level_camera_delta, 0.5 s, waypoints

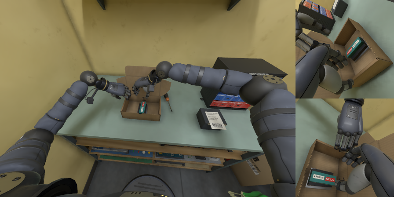R -37 404 422, -3 100 9, -92 -6 39, 48, tips 15 15 124, 21 78 125, 4 78 125, -13 79 122, -28 81 110. L -156 447 437, 9 92 37, -99 5 11, 35, tips 15 -22 124, 21 -72 125, 4 -72 125, -12 -73 121, -27 -75 109. Base. Head 7 46. Camera 570, 0 72 70, 100 0 0

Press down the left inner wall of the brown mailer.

R498410488502565506501t500499500i500500500m500500500r500500500l500500500 L500500500500500500501t500499500i500500500r500500500l500500500 B500500500
